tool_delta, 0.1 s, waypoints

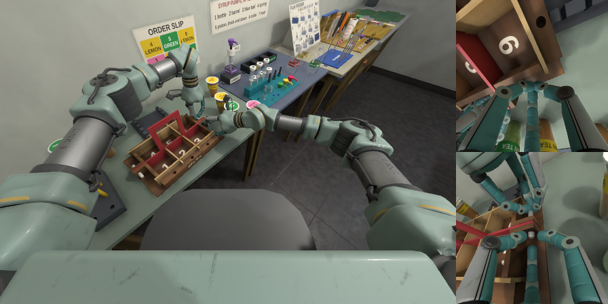R -83 476 492, -81 48 35, 58 77 27, 21, tips 0 -18 146, 16 10 147, -16 10 146. L -146 471 543, -3 100 -7, -80 2 60, 0, tips 0 11 147, 6 1 145, -6 -2 146. Base. Head 0 54. Camera 514, 0 81 58, 100 0 0

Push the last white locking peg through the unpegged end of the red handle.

R501501502500500500501t500499501i500500500m500500501 L500491501502501501500t500496498i498493500m505502497 B500500500 E499500
